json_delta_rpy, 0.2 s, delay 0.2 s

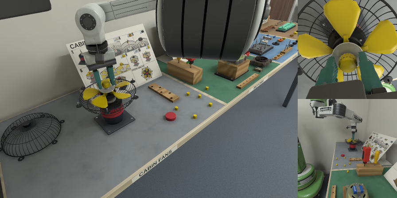R 749 -15 182, 0 0 -100, -21 -98 0, 38. Base. Camera 175 215 531, 65 -48 -59, -63 -78 -7

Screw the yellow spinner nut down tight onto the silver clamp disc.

{"arm": {"position": {"x": 0.2, "y": 0.1, "z": -0.4}, "rotation": {"roll": -0.1, "pitch": 0.0, "yaw": 4.4}, "grip": 0.19}}
